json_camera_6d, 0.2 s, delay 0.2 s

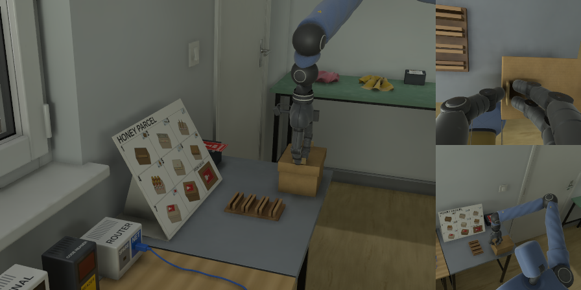R 248 32 1512, 2 90 44, 34 -42 84, 11, tips 0 -17 176, 15 16 178, -15 16 178. Base. Camera 661, 2 -94 -33
{"arm": {"position": [0.248, 0.032, 1.512], "rotation": [-0.941, -0.137, 0.310, 0.339, -0.420, 0.842], "gripper": 0.011, "thumb": [0.000, -0.017, 0.176], "index": [0.015, 0.016, 0.178], "middle": [-0.015, 0.016, 0.178]}, "base": [0.000, 0.000, 0.000]}

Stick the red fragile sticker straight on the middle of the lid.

{"arm": {"position": [0.245, -0.018, 1.497], "rotation": [-0.931, -0.155, 0.330, 0.364, -0.401, 0.840], "gripper": 0.024, "thumb": [0.000, -0.024, 0.176], "index": [0.015, 0.022, 0.178], "middle": [-0.015, 0.022, 0.178]}, "base": [0.000, 0.000, 0.000]}
